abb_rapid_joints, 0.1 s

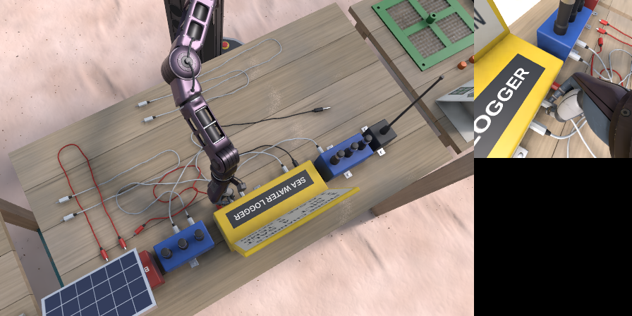R joints 94 79 -120 57 -93 54 -68, 419 -643 45, 49 18 -85, -42 -81 -42, 1, tips 9 30 104, 13 49 106, 6 38 53, -9 36 47, -18 35 43. Torso joints 638. Base. Camera 509 -885 1231, -11 30 -95, 86 51 6
MoveAbsJ [93.8,79.0,-119.7,57.3,-92.6,54.1,-67.9], vmax, fine, tool0;
g_MoveTo 1.3;
Set_thumb [8.9,29.6,103.6];
Set_index [13.1,49.4,105.8];
Set_middle [5.6,37.7,52.6];
Set_ring [-8.9,35.9,46.8];
Set_little [-18.4,35.2,43.0];
Set_torso [638.1];
Set_base [0.0,0.0,0.0];

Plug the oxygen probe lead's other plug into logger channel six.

MoveAbsJ [94.2,79.7,-119.4,58.3,-93.3,54.4,-67.5], vmax, fine, tool0;
g_MoveTo 0.0;
Set_thumb [8.4,28.5,103.7];
Set_index [13.1,49.9,105.8];
Set_middle [5.5,37.5,52.5];
Set_ring [-9.1,36.1,46.4];
Set_little [-17.9,34.4,42.9];
Set_base [0.1,0.0,0.0];
